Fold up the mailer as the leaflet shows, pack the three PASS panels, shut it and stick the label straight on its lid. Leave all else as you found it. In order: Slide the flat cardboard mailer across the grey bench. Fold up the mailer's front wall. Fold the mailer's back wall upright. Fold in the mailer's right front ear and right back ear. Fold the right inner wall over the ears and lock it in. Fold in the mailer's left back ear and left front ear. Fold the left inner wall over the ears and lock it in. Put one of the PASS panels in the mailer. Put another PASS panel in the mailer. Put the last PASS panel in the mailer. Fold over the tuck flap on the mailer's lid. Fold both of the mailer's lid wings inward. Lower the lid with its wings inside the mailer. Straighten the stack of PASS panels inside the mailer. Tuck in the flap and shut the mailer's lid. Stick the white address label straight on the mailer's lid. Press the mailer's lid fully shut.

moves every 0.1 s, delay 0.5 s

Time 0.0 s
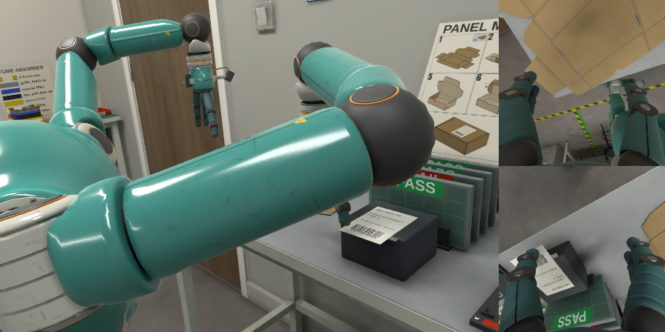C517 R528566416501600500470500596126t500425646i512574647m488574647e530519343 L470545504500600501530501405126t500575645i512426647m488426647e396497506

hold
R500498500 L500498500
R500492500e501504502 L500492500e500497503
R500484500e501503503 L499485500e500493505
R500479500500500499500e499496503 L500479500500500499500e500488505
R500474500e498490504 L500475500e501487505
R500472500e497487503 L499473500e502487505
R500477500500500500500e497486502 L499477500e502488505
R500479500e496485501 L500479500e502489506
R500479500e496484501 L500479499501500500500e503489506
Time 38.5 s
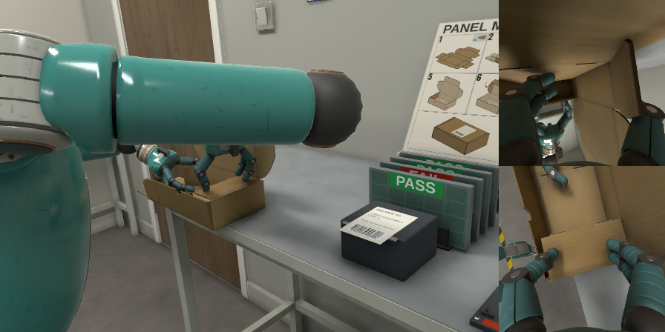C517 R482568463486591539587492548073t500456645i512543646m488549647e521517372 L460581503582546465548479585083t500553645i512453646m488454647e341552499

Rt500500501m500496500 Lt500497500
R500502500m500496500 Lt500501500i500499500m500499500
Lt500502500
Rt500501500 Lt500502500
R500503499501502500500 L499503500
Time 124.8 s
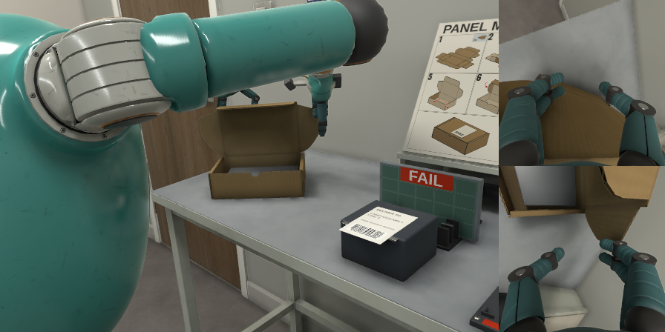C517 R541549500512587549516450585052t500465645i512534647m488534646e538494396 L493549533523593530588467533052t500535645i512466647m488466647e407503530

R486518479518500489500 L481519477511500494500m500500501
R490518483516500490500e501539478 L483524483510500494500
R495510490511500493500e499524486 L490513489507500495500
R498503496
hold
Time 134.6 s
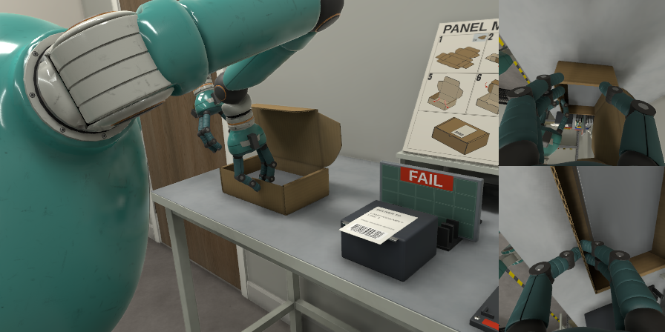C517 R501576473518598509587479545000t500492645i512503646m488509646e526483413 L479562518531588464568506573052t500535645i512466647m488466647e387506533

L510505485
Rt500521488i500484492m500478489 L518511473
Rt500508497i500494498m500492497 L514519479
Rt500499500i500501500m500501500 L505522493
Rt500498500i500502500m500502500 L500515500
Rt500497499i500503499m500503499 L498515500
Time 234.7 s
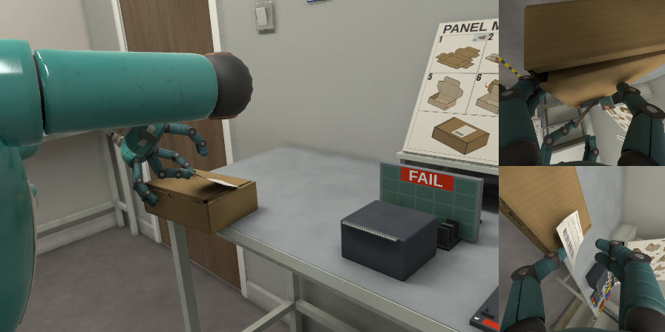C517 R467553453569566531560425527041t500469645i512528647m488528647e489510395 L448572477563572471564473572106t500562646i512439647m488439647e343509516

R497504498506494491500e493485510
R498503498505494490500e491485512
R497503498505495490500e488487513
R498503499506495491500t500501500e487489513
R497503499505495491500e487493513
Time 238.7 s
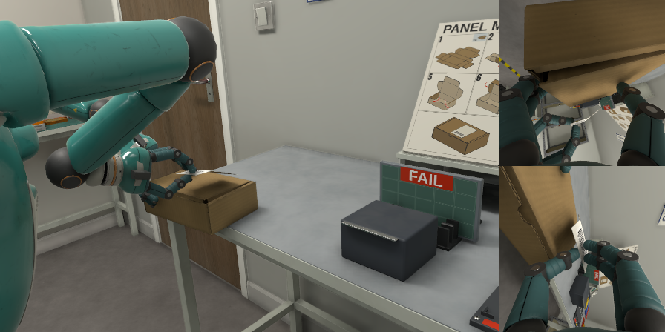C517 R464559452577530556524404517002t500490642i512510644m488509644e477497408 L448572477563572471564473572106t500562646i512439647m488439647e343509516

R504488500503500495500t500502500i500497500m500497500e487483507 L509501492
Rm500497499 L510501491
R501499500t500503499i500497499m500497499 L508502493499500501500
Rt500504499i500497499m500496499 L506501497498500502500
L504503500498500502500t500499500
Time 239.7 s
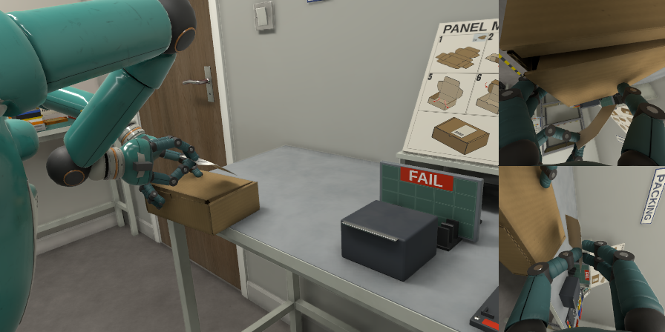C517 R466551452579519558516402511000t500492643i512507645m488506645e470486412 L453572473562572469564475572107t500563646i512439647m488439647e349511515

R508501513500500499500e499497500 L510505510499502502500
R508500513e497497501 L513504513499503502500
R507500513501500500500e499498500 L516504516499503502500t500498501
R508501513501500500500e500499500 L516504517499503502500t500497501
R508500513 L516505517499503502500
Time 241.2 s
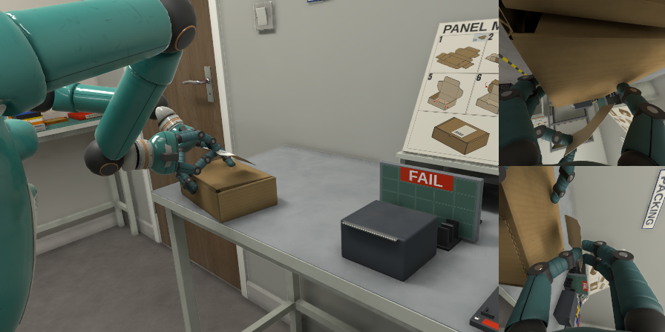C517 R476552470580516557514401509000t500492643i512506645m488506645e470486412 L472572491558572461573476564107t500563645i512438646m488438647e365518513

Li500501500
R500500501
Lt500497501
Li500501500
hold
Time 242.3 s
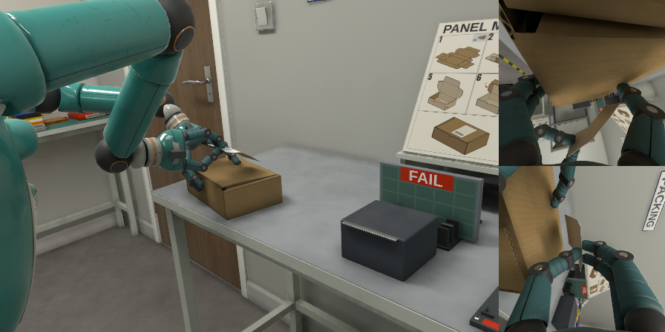C517 R479552474581516557513401509000t500492643i512506645m488506645e470486412 L474572493557572461574476563107t500563646i512438647m488438647e367518512

R497507513500507501500 L493500515504515503500i500499500
R497508512499508501500 L495501510503509502500
R497508511499507501500
R498509507500504500500
R499510503500501500500e494507504 L500501500500500500500
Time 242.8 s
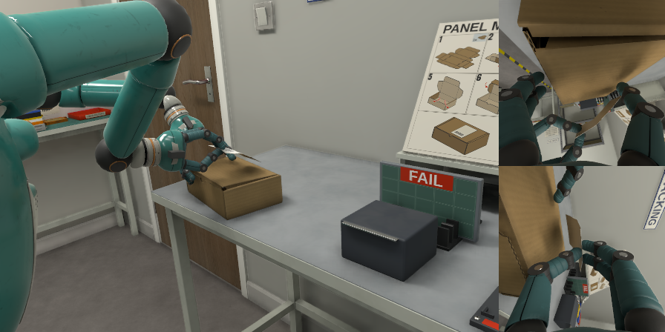C517 R478554478584517551514401508000t500492643i512506645m488506645e467490415 L469568498547577456584477550110t500563646i512437647m488437647e369516512

R498509500498500504500
R497507499496500508500
R497506498496500509500
R497507498496500510500
R498507498494500513500
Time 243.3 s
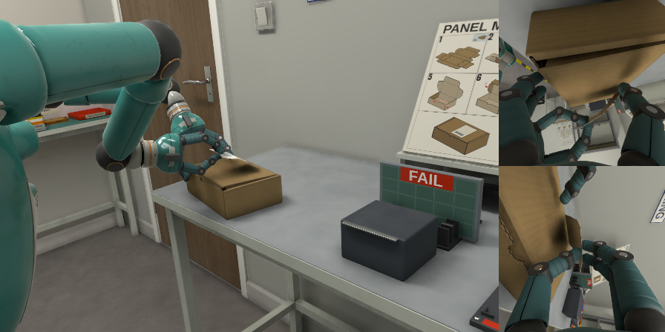C517 R477558483589518543516402508000t500492643i512506645m488506645e462496418 L468569500542579455588478542111t500564646i512436647m488437647e371515511

R499507499493500515500
R499507500493499515500e513491491
R499506500493499515500
R500503500496500509500
R500501500
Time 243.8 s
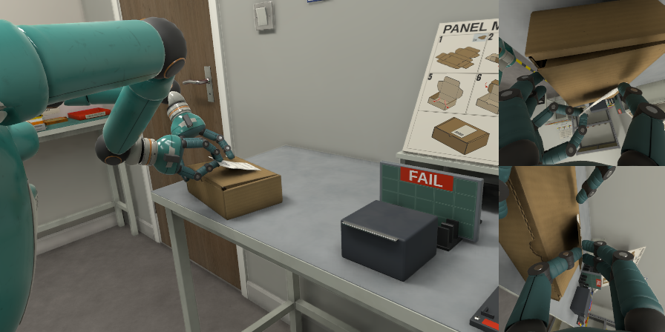C517 R476562482585534541531406514000t500492643i512506645m488506645e465495417 L468569500542579454588478542111t500564646i512436647m488437647e371515511

L500500500
hold
hold
hold
R500500500500499501500 L498500491
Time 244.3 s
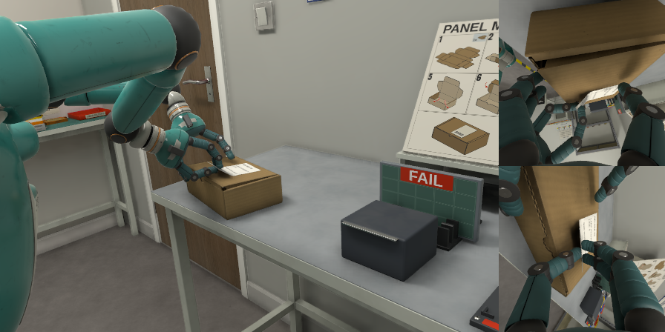C517 R475565482575556536550417524000t500492643i512506645m488506645e471492412 L468569500542579455588478542111t500564646i512436647m488437647e371515512

R500500499 L498499484500501500500t500495500i500504500m500504500
R500500499500499500500 L500500484500503500500t500491500i500507500m500506500
R500500499500498500500 L503501488501506499500t500491501i500507501m500507501
L505501490502508498500t500500499i500503500m500502500
L506502492502508498500t500501500i500505500m500504500
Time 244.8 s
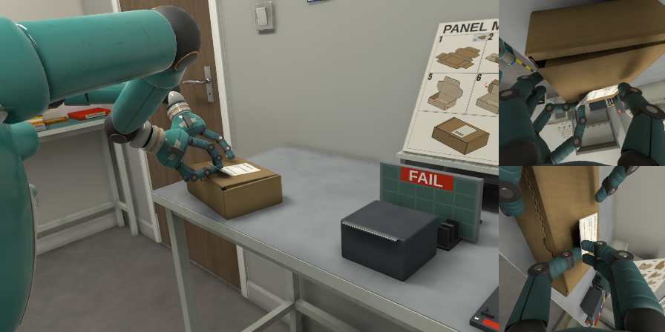C517 R475565482574556536551417524000t500492643i512506645m488506645e471492412 L468569499542579455588478542111t500564646i512436647m488437647e370515512

L505506494501505500500t500501500
L505510497499502502500t500497500m500504500
L503511499499501502500t500496500i500502500
L501512499t500491500i500507500m500507500
R500501500 L499515499t500478500i500517500m500516500
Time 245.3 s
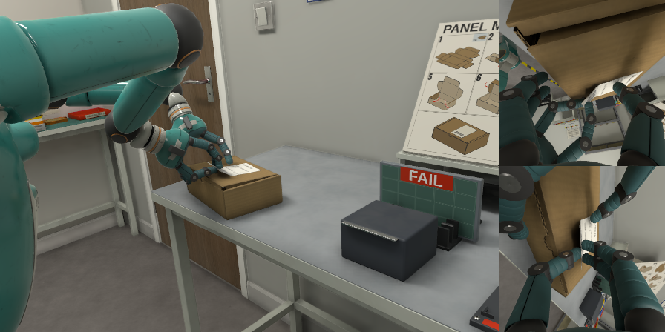C517 R475565481573556538550417525000t500492643i512506645m488506645e472491412 L469569493538579452591475532098t500558645i512444647m488443647e373516511

L498517499t500469498i500523499m500523499
L498517499t500498501i500497500m500495500
Li500496500m500489500
Li500495500m500487499
Lt500497501m500494499
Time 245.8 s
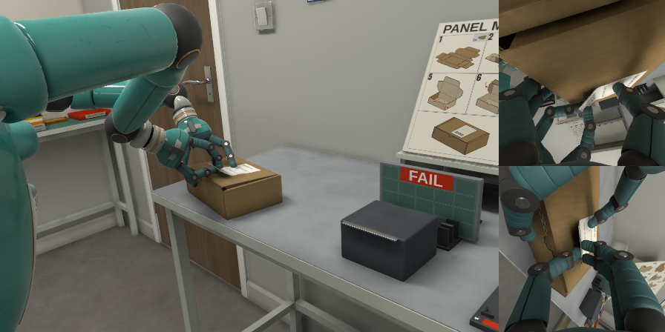C517 R475565481573556538550417525000t500492643i512506645m488506645e472492412 L471571492539578451592474530087t500555645i512450647m488452647e375518509

L499515500t500496501i500499500m500499499
Lt500495501i500501500m500501500
hold
Lt500494502
Ri500498499m500497499
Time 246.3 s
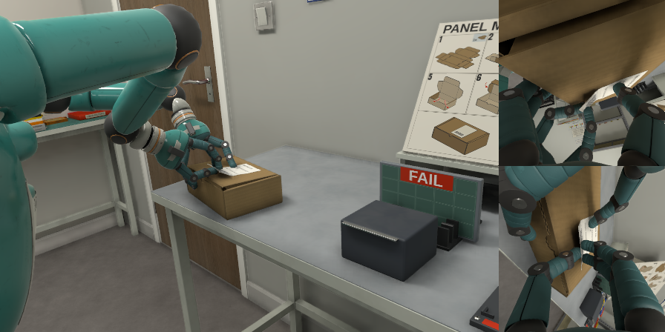C517 R475566481573556538550417525000t500492644i512506645m488506645e472492412 L471572492540578451591471530093t500556645i512447647m488447647e374519510

R503495501t500501500i500499500m500499500 Lt500493502
R505492502t500499500i500501500m500501500
R506491503t500498500i500502500m500502500 Lt500492502
R506492503t500501500i500501500m500500499
R505494502t500500499i500501500m500501500 Lt500491502
R503496502t500495499i500507500m500507500
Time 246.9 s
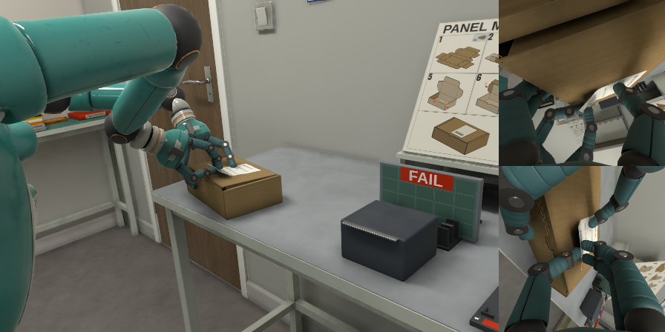C517 R475565481573556538550417525000t500492644i512506645m488506645e472491411 L471572492541577451591471530092t500556645i512447646m488447646e374519510

Rt500484499i500517501m500517501
Rt500481499i500517501m500517501 Lt500491501
Rt500483500m500512501
Rt500488500 Lt500490501
hold
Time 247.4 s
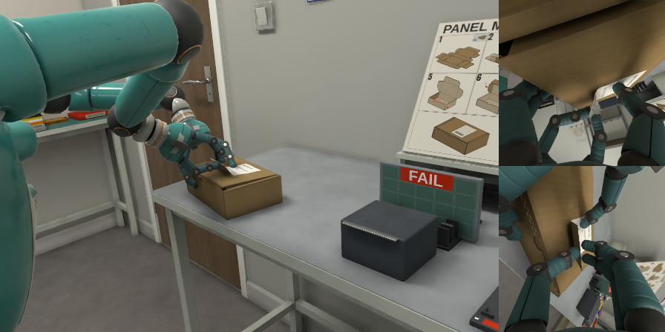C517 R477562482573556538550417525003t500488645i512508645m488507645e473490410 L471572492541577452591471530092t500556645i512447646m488447646e374519510

R502500501t500497501
Rt500499501m500501500 Lt500490501
Rt500501501
Rt500502501 Lt500489501i500501500
Rt500503501 Lt500489502
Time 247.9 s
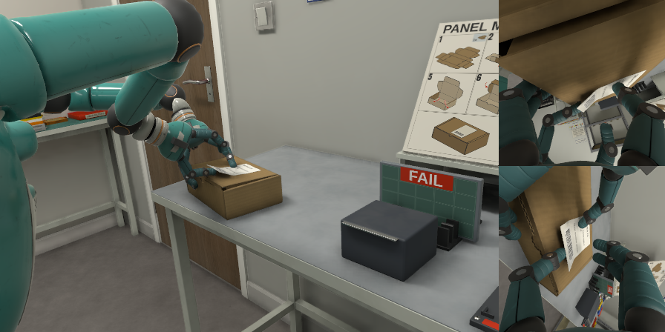C517 R477561482573556538550417525041t500467644i512525646m488525646e473489410 L471572492541577452591471530091t500555645i512447646m488447646e374519510

Rt500503501
Rt500503501
R502501501t500503500 Lt500488501
R500500500t500502500
R498499499
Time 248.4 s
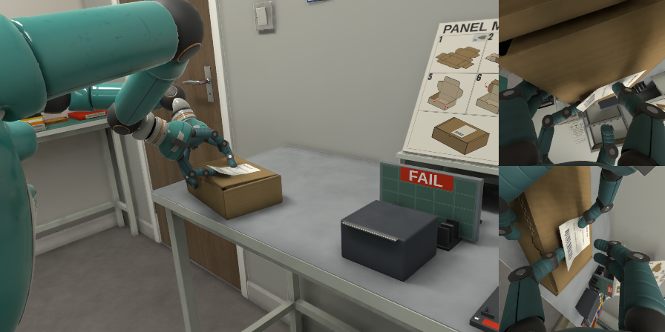C517 R477561482573556538550417525042t500467645i512526646m488525646e473489410 L471572492541577452591471530091t500555645i512447646m488447646e374519510

R496498498t500502500 Lt500488501
R501501501 L501501501500500500500t500488501
Li500502501
Li500503501
Lt500494500i500505501
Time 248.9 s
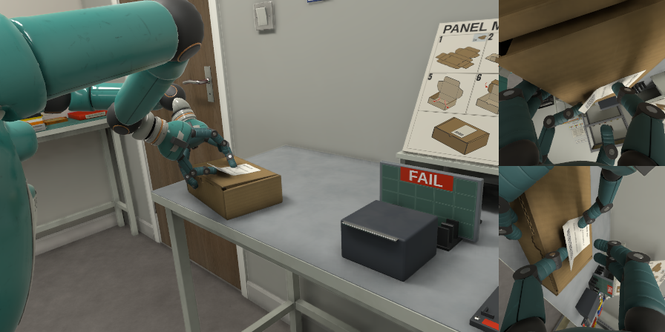C517 R477561482573556538550417525038t500471646i512526646m488526646e473489410 L471572492541577452591471530091t500555646i512447646m488447646e374519510

L499503499t500496500
Lt500497500i500507500
Lt500498500
L499499499t500499500i500507500
Rt500500499 L498495498t500502500i500505500m500498500
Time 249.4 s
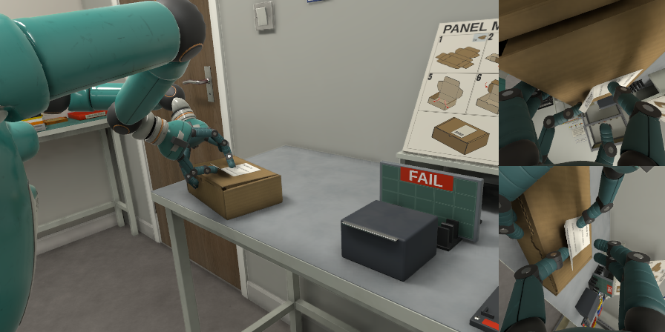C517 R477561482574556538550417525036t500472646i512526646m488526646e474489410 L472571493542577452590469530086t500548646i512444647m488447646e373519510

Rt500500499 L501494500499499505500t500511500i500496501m500491500
L505497502498499509500t500513499i500493501
L506505502498499509500t500511499i500492501
L504513501498500506500i500495500
L501516500i500497499
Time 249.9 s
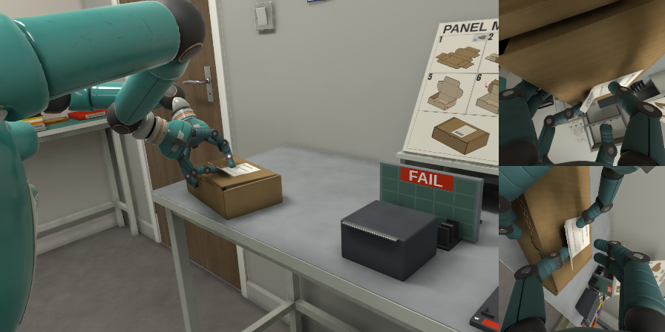C517 R477561482573556538550417525036t500473646i512526646m488526646e474489410 L471571492541577452591470530085t500549646i512447646m488447646e373518510

L499517500t500501500i500499499
L499521500
Rt500501500 L499523500
R503502501497501505500t500501500 L498522500
R504503502494501511500 Lt500494502
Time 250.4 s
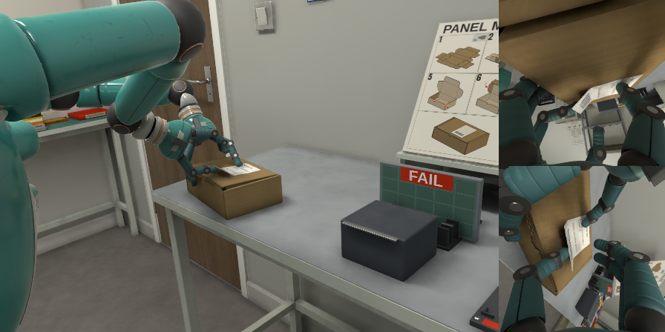C517 R477561482573556538550417525036t500472645i512526646m488526646e473489410 L473571493534580450593481532106t500562645i512439648m488438647e381517507

R505502503493501514500 Lt500491503
R505502503492500514500 Lt500490503
R505501503492500514500 Lt500488504
R504502502493500515500 Lt500487504
R504502502493500515500e507499493 Lt500486504
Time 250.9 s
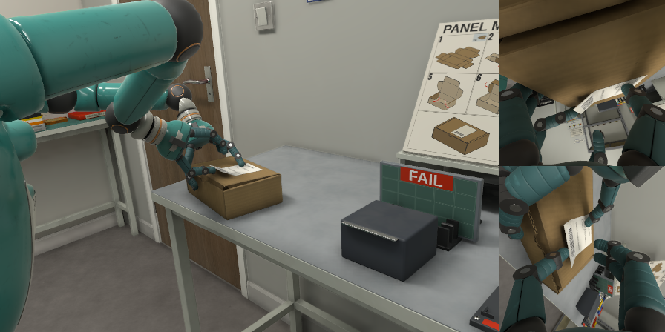C517 R477561482571561536554420527036t500472645i512526646m488526646e475489409 L474573493538578451592475531114t500570643i512438647m488438647e379519508

R503501502494500515500 Lt500485504
R502500502496500510500 Lt500484504
R501501501 L498518499498500510500t500483504
R499501500 Lt500483504
R499501500 Lt500482504
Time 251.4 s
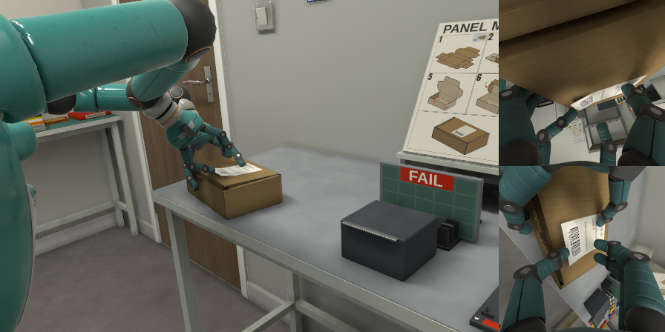C517 R478563482552582525573442537036t500473645i512526646m488526646e480489405 L474573493539578451591473531114t500569644i512438646m488438647e378519508

Lt500481504
R501501501 Lt500481504i500502501
Lt500480504i500503501
Lt500480504
Lt500479503
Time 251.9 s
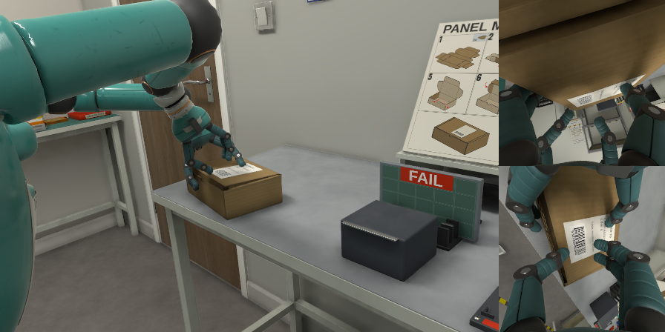C517 R477563482542588521579453539036t500473645i512526646m488526646e481490404 L474573493539578451591474531113t500567644i512437646m488438647e378519508

Lt500479503i500504500
Lt500478503
Li500505501
Lt500478503
Lt500477503i500506501
R503501502
R504501502 Lt500476503i500507501
R503502502
Li500507501
Lt500475502i500508501
hold
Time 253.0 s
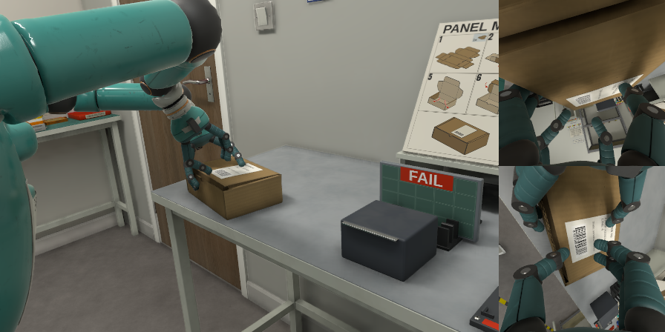C517 R477563482542588521579453539036t500473645i512526646m488526646e480490404 L474572493540578451591473532111t500565645i512436646m488438647e378519508

R502499498 L495520498i500508502
R506491486 L492518496t500475502i500509502
R510483473 L490513495t500474502
R511483468501499498500 L491501495
R510487467502499495500e516481474 L490490494
R509490467503499494500e513482475 L483490487
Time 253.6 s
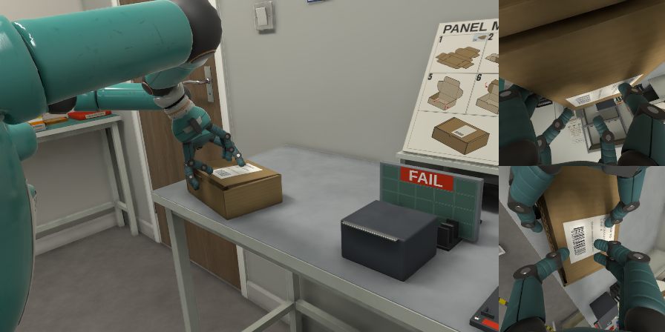C517 R477563482542588521579453539036t500473645i512526646m488526646e481490404 L475572493540578451591473532110t500565645i512436646m488438647e379519508

R507490467503498494500 L476494480t500490500i500496499
R507491468502498494500 L473496477t500500501i500494499
R508492468502499494500 L475499479t500515500
R508492468503499494500 L482506485t500520498
R508493470503499494500 L488513490t500517498
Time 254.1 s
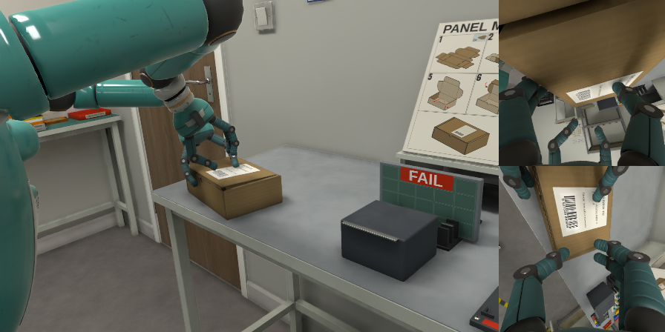C517 R482555467546585524576448539036t500473645i512526646m488526646e491480390 L471569491535579450592479532088t500546647i512444648m488438647e375516510

R505497482 L493517494t500510498
L495518497t500505499
L496522498t500503500
L497524499
L498522499t500497501
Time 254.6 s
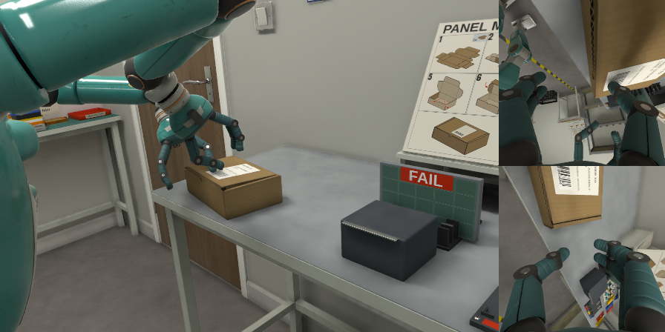C517 R486550451554579530569438538036t500473645i512526646m488526646e496476379 L460568481533580450593481532097t500553647i512439647m488438647e366514513

Lt500489503
Lt500485504
Lt500482505
Lt500480506
Lt500478506
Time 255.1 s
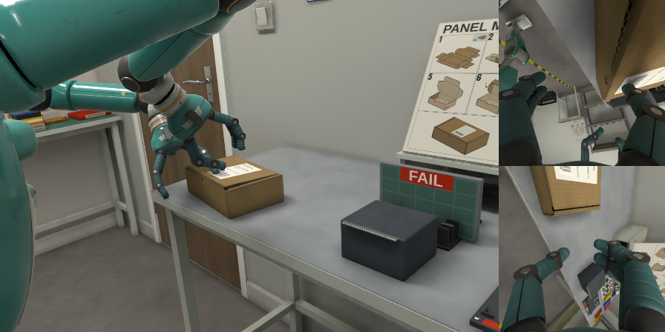C517 R487549447556577531567436537036t500473645i512526646m488526646e497475375 L458572479537579451592476531117t500573643i512439647m488438647e363517513

Lt500476506
Lt500474506
L496514499t500473506
L496506499t500471505
L496497499t500470505
L496489500t500470504
L499485505
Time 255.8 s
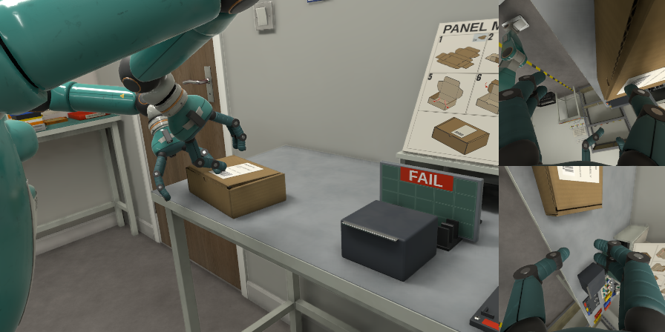C517 R487549447556577531567436537036t500473645i512526646m488526646e497475375 L458573480539578451591474531117t500573643i512439647m488438647e362517513

L505483520t500487500
L510482534499500503500t500507499
L511488541500498504500t500518498
L513494543501495506500t500519498
L514503543503491509500t500513498
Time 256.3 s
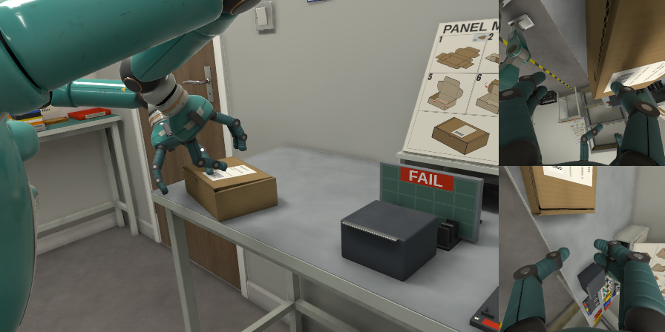C517 R487549447556577531567436537036t500473645i512526646m488526646e497475375 L457568481534580450593480532089t500545648i512439647m488438647e363514514

L514509542504488512500
L514511540505487513500
L513511538505488513500
L509508526503491509500
L503504511
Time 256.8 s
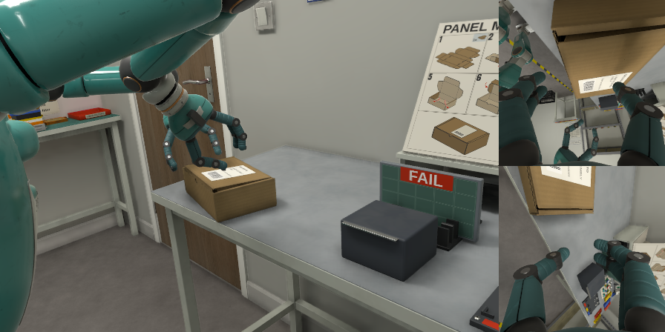C517 R487549447556577531567436537036t500473645i512526646m488526646e497475375 L462562499531582452592487536103t500559646i512439647m488438646e370511513

L500502503
L499502501501500500500
hold
L500501500t500504499i500496499m500496499
Lt500516495i500484496m500484496
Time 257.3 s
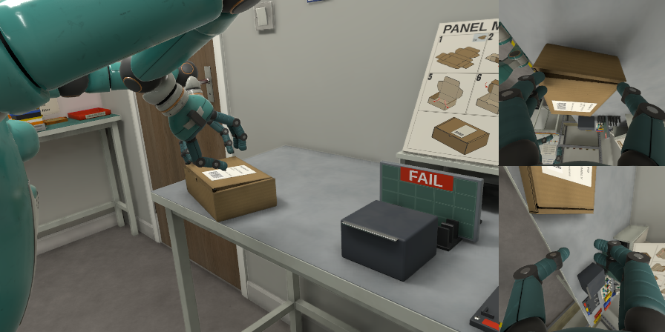C517 R488549447556577531567436537036t500473645i512526646m488526646e497475375 L468566517522590462585502553107t500563646i512438647m488438646e389509505

Lt500526490i500470489m500471490
Lt500531484i500469485m500469486
Lt500525484i500474485m500474485
Lt500515489m500485490
Lt500507494i500493495
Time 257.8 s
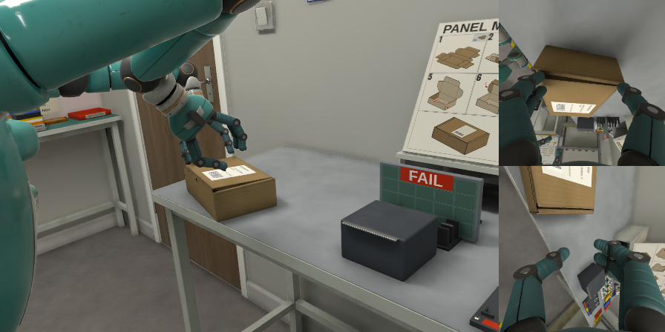C517 R487549447556577531567436537036t500473645i512526646m488526646e497475375 L468566517522590463585502553111t500565645i512436646m488436646e389509505

hold
hold
L499505496500505500500
L498511492500512500500
L499516490500512500500
